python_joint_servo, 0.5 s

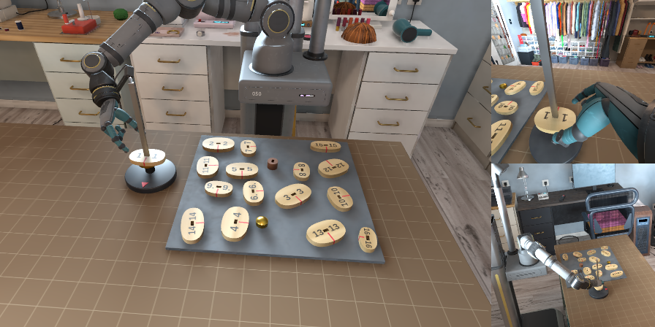R joints 78 71 37 60 23 59 -48, 466 -339 101, 16 67 -72, 97 -23 0, 43, tips 13 0 104, 13 75 106, 5 37 53. Torso joints 516. Base. Camera 1108 -30 549, -79 -4 -62, -6 100 1
arm.servo_j([1.367, 1.238, 0.653, 1.048, 0.409, 1.023, -0.834])
arm.gripper.move(0.043)
arm.move_thumb(0.013, 0.000, 0.104)
arm.move_index(0.013, 0.075, 0.106)
arm.move_middle(0.005, 0.037, 0.053)
torso.move(0.516)
base.move(0.000, 0.000, 0.000)

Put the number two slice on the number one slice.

arm.servo_j([1.753, 1.001, 0.731, 1.633, 0.423, 0.920, -1.048])
arm.gripper.move(0.051)
arm.move_thumb(0.013, -0.004, 0.104)
arm.move_index(0.013, 0.081, 0.105)
arm.move_middle(0.005, 0.037, 0.063)
